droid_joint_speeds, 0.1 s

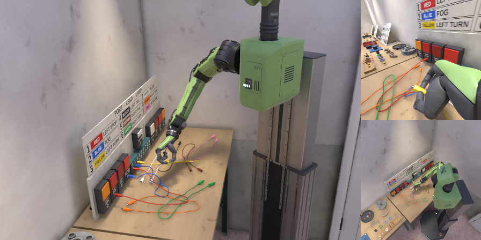R joints -51 57 96 15 92, 268 -357 105, 20 59 -78, 96 -28 4, 1, tips 19 35 105, 18 56 108, 7 45 63, -10 43 56. Torso joints 882. Base. Camera 1028 719 877, -57 -73 -39, -77 63 -4

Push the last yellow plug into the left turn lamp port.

[0.49, -0.36, 0.39, -0.88, 0.77, 1.00, 0.000, 0.020, -0.010, 0.000, -0.012, -0.010, 0.000, 0.000, 0.000, 0.000, 0.000, 0.000, 0.000, 0.000, 0.000, 0.00]
